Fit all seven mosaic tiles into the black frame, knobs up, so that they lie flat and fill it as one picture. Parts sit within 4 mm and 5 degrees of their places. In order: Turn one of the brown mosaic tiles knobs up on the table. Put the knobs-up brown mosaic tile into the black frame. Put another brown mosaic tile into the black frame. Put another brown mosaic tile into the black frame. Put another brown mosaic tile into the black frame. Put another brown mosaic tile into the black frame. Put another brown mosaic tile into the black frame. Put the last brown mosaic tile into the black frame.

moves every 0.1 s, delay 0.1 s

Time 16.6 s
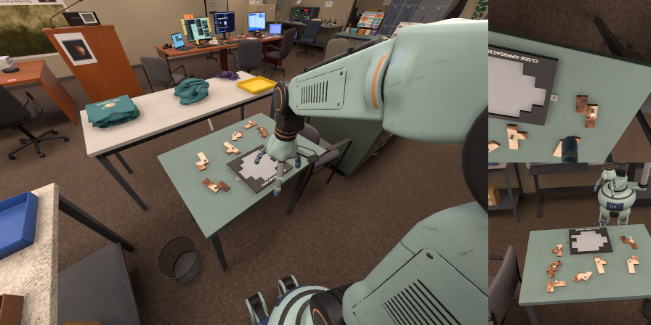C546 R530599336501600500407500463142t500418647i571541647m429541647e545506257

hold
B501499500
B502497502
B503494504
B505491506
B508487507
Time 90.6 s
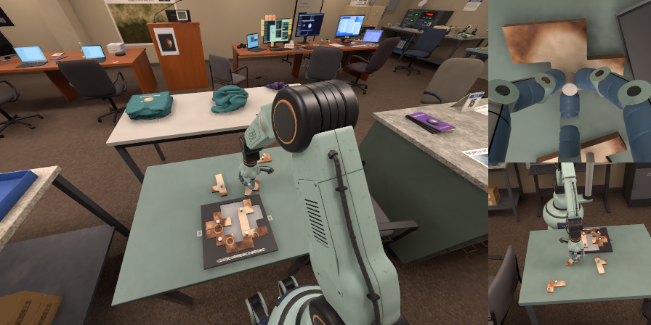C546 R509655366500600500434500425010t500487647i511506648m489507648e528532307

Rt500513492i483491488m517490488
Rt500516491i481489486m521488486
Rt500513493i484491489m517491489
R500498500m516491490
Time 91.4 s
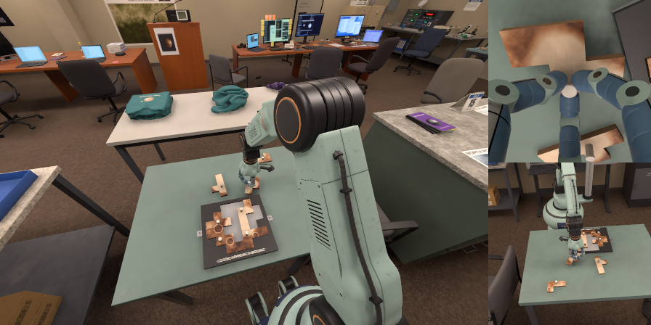C546 R509650366500600500434500425006t500489646i509505646m490506646e529530305

R500485500
hold
hold
hold
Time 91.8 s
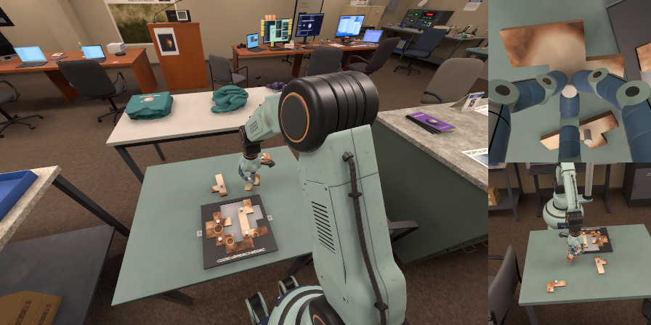C546 R509645366500600500434500425006t500489646i509505646m490506646e530527302

R500495489500497500500
R501491477500494500500
R501489467500492500500
R501490460500490500500
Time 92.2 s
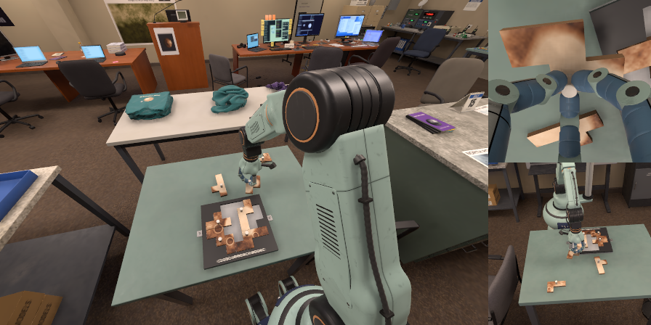C546 R509642359500600500438500421006t500489646i509505646m490506646e531524298

R501493455500488500500t500513493i483491489m517489489
R501497453500488500500t500515492i481490487m519488487
R501500453500489500500t500517490i479489485m521487485
R501503456499490500500i478488484m522487484
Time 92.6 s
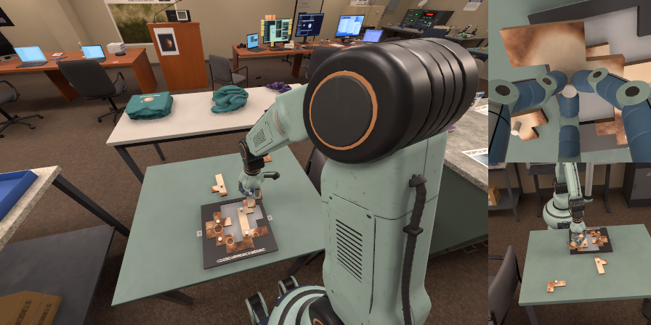C546 R510640340500600501452501412006t500489646i509505646m490506646e533516285

R501511465499493500500t500515491i480490486m520488486
R501520477t500513492i482491488m518489488
R501522488499499500500t500512494i484492490m516490490
R500518496t500513493i483492489m517490489
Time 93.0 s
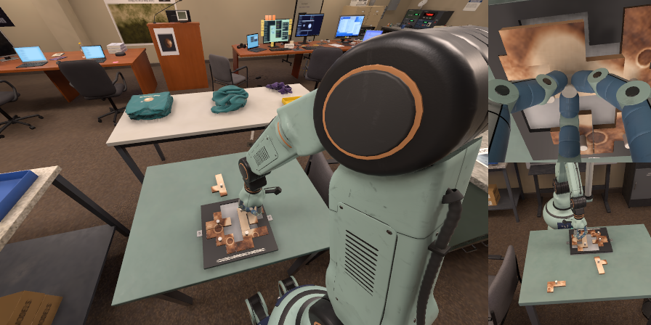C546 R510646327500600501460501408006t500489646i509505646m490506646e534513280

R500510499500500500500t500512494i485492490m516490490
hold
hold
R500500500
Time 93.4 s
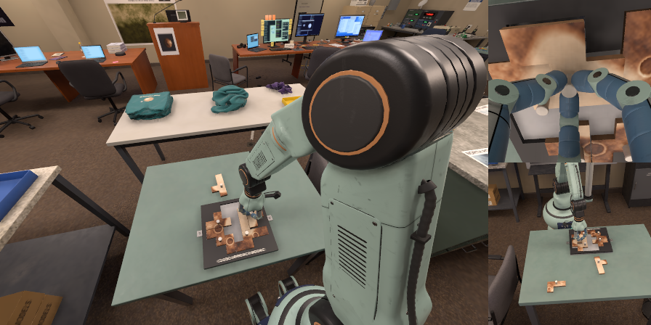C546 R510650326500600501460501408006t500489646i509505646m490505646e532515283

hold
R500500500500499499500
R500500499
R500501499
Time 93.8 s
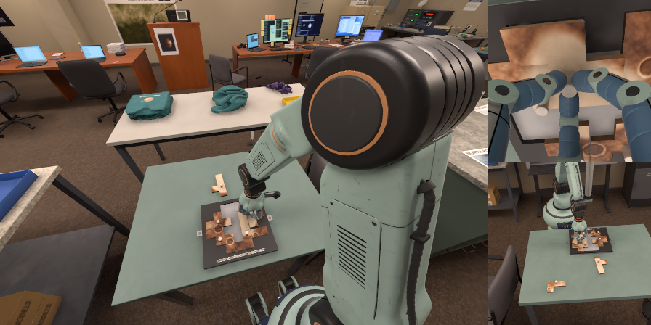C546 R510650326501600501461501408006t500489646i509505646m490505646e532515283

R500503499
R500505500
R500505500
R500505500
